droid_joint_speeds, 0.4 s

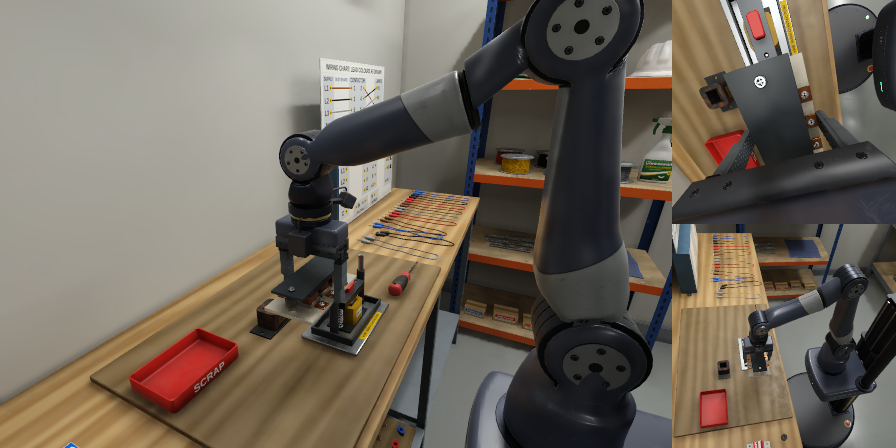R joints -3 18 92 0 70 -85, 450 20 174, 0 0 -100, -100 4 0, 88. Torso joints 480. Base. Camera 194 477 489, 39 -85 -36, -91 -42 -1

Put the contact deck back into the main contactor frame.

[0.68, 0.04, -0.06, 0.00, 0.02, -0.68, 0.29, 0.000, 0.000, 0.000, 0.000]
